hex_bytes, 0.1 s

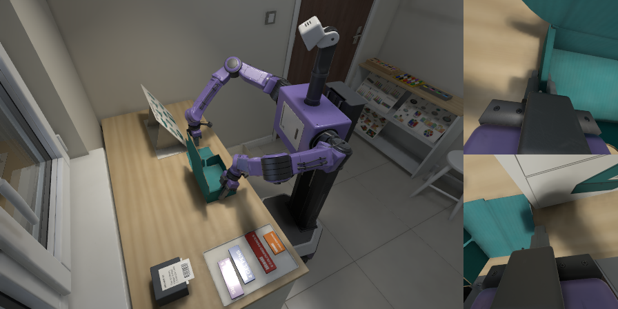R -191 972 1117, 0 100 0, -40 0 92, 0. L -34 980 747, -44 87 -21, -40 2 92, 13. Base. Camera 1746, 1 69 73, 100 -2 0

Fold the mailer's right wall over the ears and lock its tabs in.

806805826800800800FFF800800800800800800FFF800800800
